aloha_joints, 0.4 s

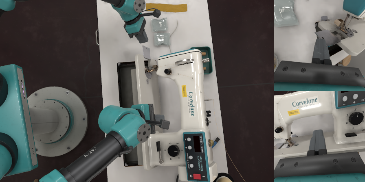R joints -13 34 93 106 -30 72, 706 -135 1041, 70 -10 -71, -14 -99 0, 0. L joints 4 49 80 34 39 128, 736 208 871, 29 -62 -73, -42 -77 49, 0. Camera 629 -118 1834, 3 11 -99, 98 -22 1
[0.076, 0.861, 1.400, 0.598, 0.683, 2.234, 0.00, -0.221, 0.587, 1.628, 1.859, -0.530, 1.251, 0.00]

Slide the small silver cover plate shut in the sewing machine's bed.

[0.030, 0.870, 1.435, 0.625, 0.629, 2.239, 0.00, -0.221, 0.587, 1.627, 1.859, -0.530, 1.251, 0.00]
